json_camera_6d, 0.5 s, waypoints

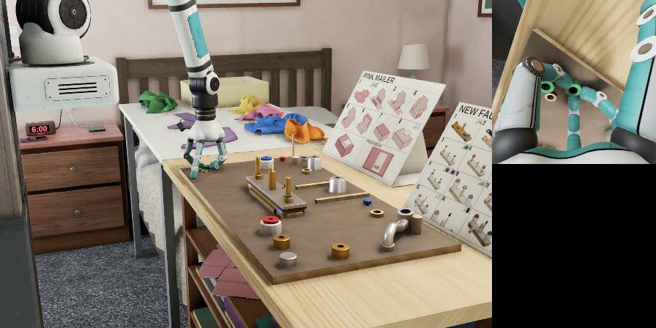R -113 14 1665, 3 97 26, 100 -3 1, 18, tips 0 -18 132, 106 -35 134, 10 13 132, -10 14 132, -108 -35 133. Base. Camera 457, -2 -97 -26
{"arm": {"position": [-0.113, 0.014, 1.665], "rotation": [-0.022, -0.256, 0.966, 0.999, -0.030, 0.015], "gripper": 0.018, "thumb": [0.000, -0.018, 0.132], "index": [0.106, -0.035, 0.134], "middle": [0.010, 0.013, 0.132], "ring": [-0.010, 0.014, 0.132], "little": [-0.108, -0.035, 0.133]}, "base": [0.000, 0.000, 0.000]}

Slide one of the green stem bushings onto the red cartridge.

{"arm": {"position": [-0.084, -0.015, 1.616], "rotation": [-0.022, -0.258, 0.966, 0.999, -0.031, 0.015], "gripper": 0.004, "thumb": [0.000, -0.014, 0.129], "index": [0.095, -0.031, 0.143], "middle": [0.007, 0.010, 0.130], "ring": [-0.008, 0.011, 0.130], "little": [-0.096, -0.031, 0.142]}, "base": [0.000, -0.001, 0.000]}
